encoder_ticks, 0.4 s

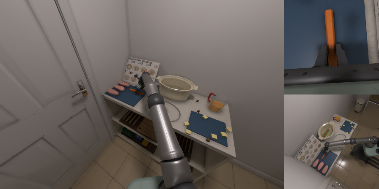R joints -6 69 -9 30 32 66 121, 828 127 29, 27 37 -89, 81 -59 0, 19. Torso joints 439. Base. Head -5 38. Camera 19 142 614, 78 -7 -62, -9 -100 0
1983,2832,1947,2384,2408,2804,3427,19,439,0,0,2048,1991,2481

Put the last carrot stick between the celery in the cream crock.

1983,2828,1946,2375,2407,2815,3433,16,440,0,0,2048,1992,2480
